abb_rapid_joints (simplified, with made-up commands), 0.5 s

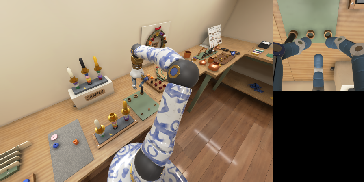R joints 75 34 64 89 -31 77 -67, 461 -244 189, 0 1 -100, 50 86 1, 29, tips 0 -22 146, 19 11 147, -19 11 147. Torso joints 433. Base. Camera 6 101 682, 58 -43 -69, -60 -80 0
MoveAbsJ [75.3,34.0,64.4,89.1,-30.6,76.7,-67.3], v10, fine, tool0;
g_MoveTo 28.6;
Set_thumb [0.0,-22.5,146.3];
Set_index [19.1,11.2,146.5];
Set_middle [-19.4,11.0,146.7];
Set_torso [433.4];
Set_base [0.0,0.0,0.0];

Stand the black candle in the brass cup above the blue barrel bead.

MoveAbsJ [65.8,49.8,56.8,69.4,-40.1,80.0,-73.6], v300, fine, tool0;
g_MoveTo 28.5;
Set_index [18.5,11.0,146.7];
Set_middle [-19.4,11.1,146.8];
Set_base [-0.1,0.0,0.0];
